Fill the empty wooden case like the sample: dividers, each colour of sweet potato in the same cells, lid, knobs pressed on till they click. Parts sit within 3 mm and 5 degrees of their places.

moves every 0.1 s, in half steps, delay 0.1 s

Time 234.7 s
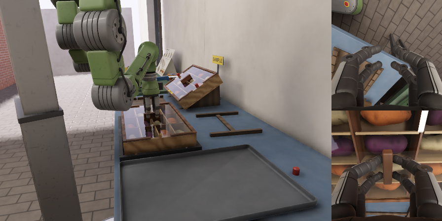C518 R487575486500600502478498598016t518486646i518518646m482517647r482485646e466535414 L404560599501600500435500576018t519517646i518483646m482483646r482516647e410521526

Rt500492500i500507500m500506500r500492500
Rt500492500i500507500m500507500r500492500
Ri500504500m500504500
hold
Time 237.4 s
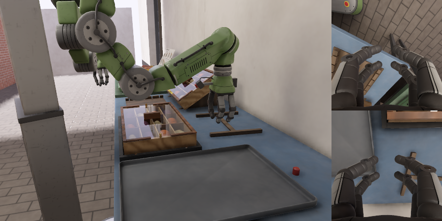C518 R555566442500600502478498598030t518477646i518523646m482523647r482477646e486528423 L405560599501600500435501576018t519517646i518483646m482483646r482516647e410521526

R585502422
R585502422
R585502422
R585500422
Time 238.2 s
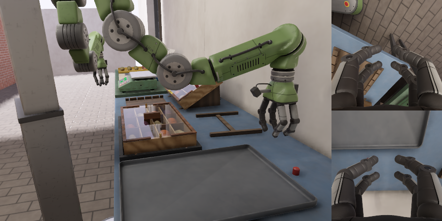C518 R587566412500600501478499598030t518477646i518523646m482523647r482477646e512520416 L405560599501600500435501576018t519517646i518483646m482483646r482516647e410521526

R564532442
R541550464498500498500
R518564485
R504562499
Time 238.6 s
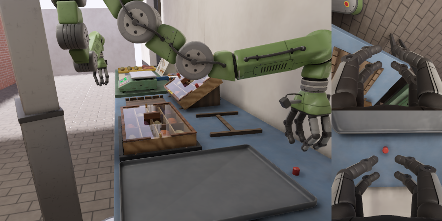C518 R600574400499600501478499598030t518477646i518523646m482523647r482477646e524512410 L405560598501600500435500576018t519517646i518483646m482483646r482516647e410521526

R500548502
R500526502
Re502488500
hold
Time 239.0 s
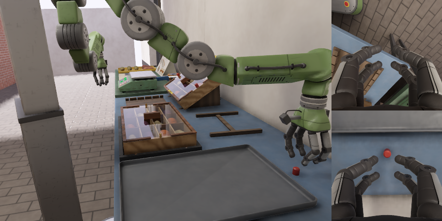C518 R600582400500600500478500598030t518477646i518523646m482523647r482477646e524513410 L405560598500600500435500576018t519517646i518483646m482483646r482516647e410521526

hold
R498522500e504490501 Le500502500
R498540500t500502500i500498500m500497500r500502500
R498546500t500507500i500492500m500491500r500508500
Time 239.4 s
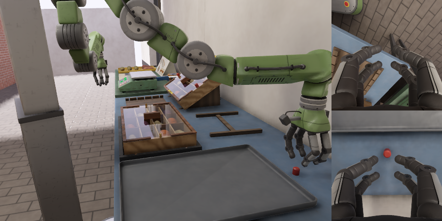C518 R600585400500600500478500598030t518477646i518523646m482523647r482477646e525511410 L405560599500600500435500576018t519517646i518483646m482483646r482516647e410522526

R498538500t500511500i500489500m500488500r500511500
R500522500t500508500i500492500m500496500r500508500
Rt500503499i500494498m500493498r500506498
R498502500t500507497i500488495m500489495r500510496
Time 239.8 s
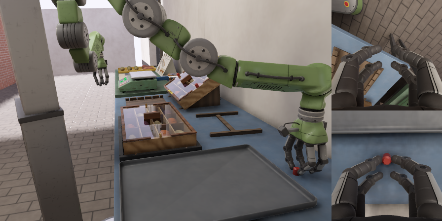C518 R600591400500600500478500598014t518485647i518516647m482514647r482486646e526511410 L405560598500600500435500576018t519517646i518483646m482483646r482516647e410522526

Rt500512494i500481491m500482491r500516492
Rm500486493r500513494
Rt500513494i500481492m500489495r500511495
Rt500513495
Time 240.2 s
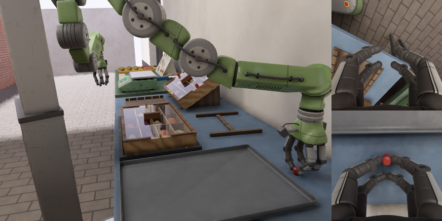C518 R600591400500600500478500598012t518486646i518514646m482505642r482493643e526511410 L405560598500600500435500576018t519517646i518483646m482483646r482516647e410522526

hold
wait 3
R498500500
hold
hold
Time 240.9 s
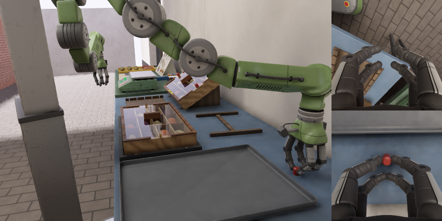C518 R600591400500600500478500598012t518486646i518514646m482505643r482494643e525511410 L405560598500600500435500576018t519517646i518483646m482483646r482516647e410522526

hold
R500486500
R500466500
R498444500
R498428500
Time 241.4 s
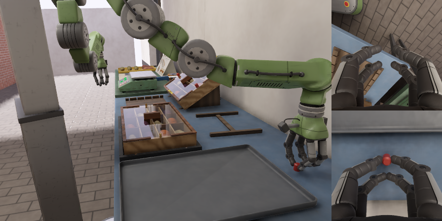C518 R600584400501600500478500598012t518486646i518514646m482505643r482494643e524512410 L405560598500600500435500576018t519517646i518483646m482483646r482516647e410522526

R498414498
R500412498
R498430500
R498452500
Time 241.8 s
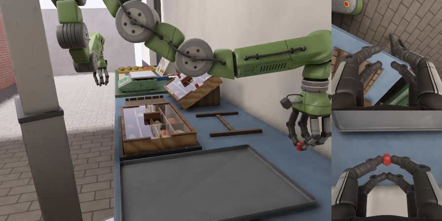C518 R600569400501600500478500598012t518486646i518514646m482505643r482494643e523511410 L405560598500600500435500576018t519517646i518483646m482483646r482516647e410522526

R498478500
hold
hold
B499500499
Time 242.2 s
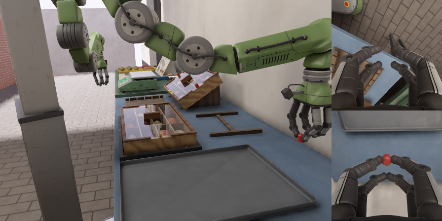C518 R600565400501600500478500598012t518486646i518514646m482505643r482494643e523509410 L405560598500600500435500576018t519517646i518483646m482483646r482516647e410522526

B494500490
B485499473
B475499454
B467499441
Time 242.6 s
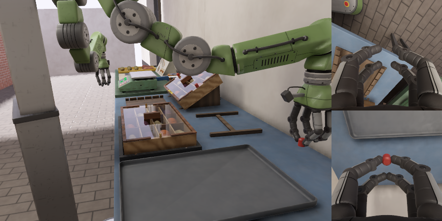C518 R595565390500600500483500598012t518486646i518514646m482505643r482494643e520509406 L410561598500600499439501579018t519517646i518483646m482483646r482516647e410522525

B464499437
B467499441
B474500453
B484500470
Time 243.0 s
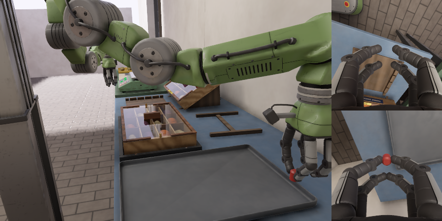C518 R569564352501600501500499600012t518486646i518514646m482505643r482494643e500509382 L422560588501600500453500588018t519517646i518483646m482483646r482516647e412522518

hold
hold
hold
hold
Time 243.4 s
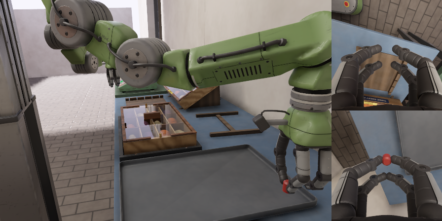C518 R565565347501600500503500600012t518486646i518514646m482505643r482494643e493509376 L426561588500600500456500590018t519517646i518483646m482483646r482516647e412522516

hold
hold
hold
hold
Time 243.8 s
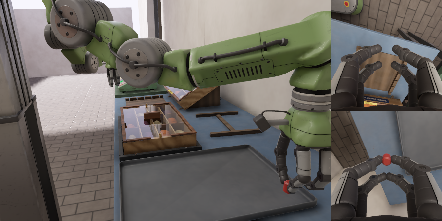C518 R565565346501600500503500600012t518486646i518514646m482505643r482494643e494509376 L426560588501600500456500590018t519517646i518483646m482483646r482516647e412522516

hold
hold
R489500514
R475500531
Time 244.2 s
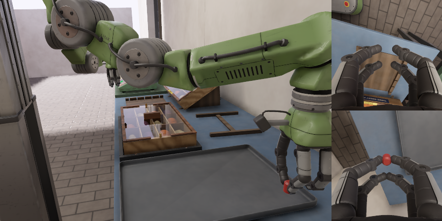C518 R564565347500600500503500600012t518486646i518514646m482505643r482494643e493510376 L426560588500600500456500590018t519517646i518483646m482483646r482516647e412522516

R460500554
R449500572
R439500584
R435500591
